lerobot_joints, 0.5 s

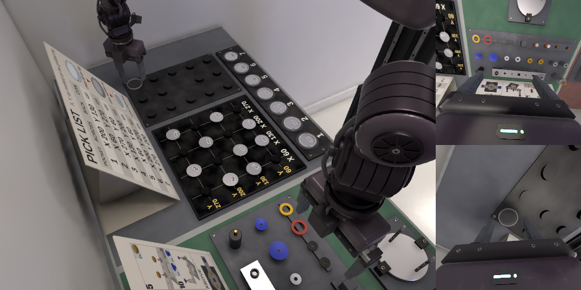R joints 68 45 -108 44 -55 12 50, 518 -473 53, -1 1 -100, -70 71 1, 64. L joints 102 62 -117 113 -73 -2 140, 418 285 236, 0 0 -100, 0 100 0, 110. Torso joints 944. Base. Camera 658 396 742, -28 -55 -79, -88 47 -2
{"right_j1.pos": 68.1, "right_j2.pos": 45.2, "right_j3.pos": -108.4, "right_j4.pos": 43.7, "right_j5.pos": -54.7, "right_j6.pos": 12.5, "right_j7.pos": 50.4, "right_grip.pos": 58, "left_j1.pos": 101.7, "left_j2.pos": 62.5, "left_j3.pos": -116.8, "left_j4.pos": 113.5, "left_j5.pos": -72.7, "left_j6.pos": -1.6, "left_j7.pos": 139.5, "left_grip.pos": 100, "t1.pos": 943.5, "forward.pos": 0.0, "left.pos": 0.0, "turn_left.pos": 0.0}

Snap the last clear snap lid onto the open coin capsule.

{"right_j1.pos": 67.9, "right_j2.pos": 44.6, "right_j3.pos": -108.5, "right_j4.pos": 42.7, "right_j5.pos": -54.5, "right_j6.pos": 12.7, "right_j7.pos": 50.3, "right_grip.pos": 58, "left_j1.pos": 101.7, "left_j2.pos": 62.5, "left_j3.pos": -116.8, "left_j4.pos": 113.5, "left_j5.pos": -72.7, "left_j6.pos": -1.5, "left_j7.pos": 139.5, "left_grip.pos": 100, "t1.pos": 943.5, "forward.pos": -0.2, "left.pos": -0.2, "turn_left.pos": 0.0}
